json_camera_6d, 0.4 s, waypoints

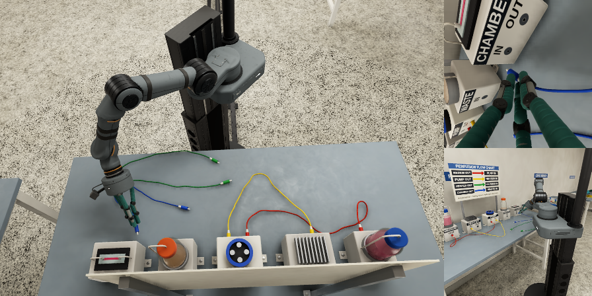R -328 278 1072, 27 93 27, -91 15 38, 10. Base. Camera 1122, -5 -50 -86
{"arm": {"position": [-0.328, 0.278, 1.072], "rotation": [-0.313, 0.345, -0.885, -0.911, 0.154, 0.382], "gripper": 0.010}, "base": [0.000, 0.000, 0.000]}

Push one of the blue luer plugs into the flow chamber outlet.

{"arm": {"position": [-0.396, 0.289, 1.081], "rotation": [-0.498, 0.275, -0.822, -0.861, -0.050, 0.506], "gripper": 0.000}, "base": [0.000, 0.000, 0.000]}
